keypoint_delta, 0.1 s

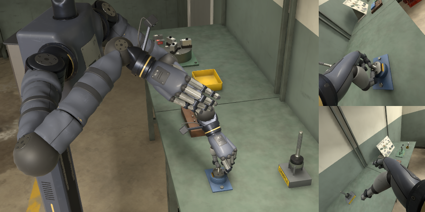R 78 516 908, 72 60 35, 46 -3 -89, 96, tips 15 -12 123, 21 106 124, 4 106 125, -13 107 122, -28 104 102. L 172 988 1140, 9 100 -4, -48 8 87, 6, tips 18 -32 106, 18 -61 108, 7 -45 69, -10 -40 61, -22 -40 55. Base. Camera 1023, -3 53 85, 100 5 0

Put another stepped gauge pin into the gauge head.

R500500500 L500487501502500497497501504t500500500i500500500m499501505r500499502l501500503
